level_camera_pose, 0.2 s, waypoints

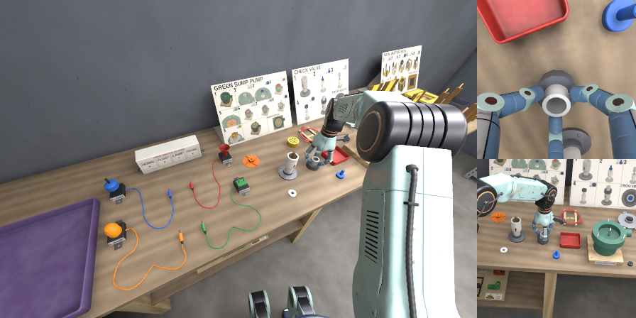R 348 572 530, 0 100 0, -41 0 -91, 35, tips 0 -26 145, 22 14 146, -23 12 146. Camera 618, 0 73 68, 100 0 0
R587643382500600500459500409035t500500500i500500500m500500500

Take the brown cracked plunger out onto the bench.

R587643382500600500459500409041t500497501i504501501m498502501
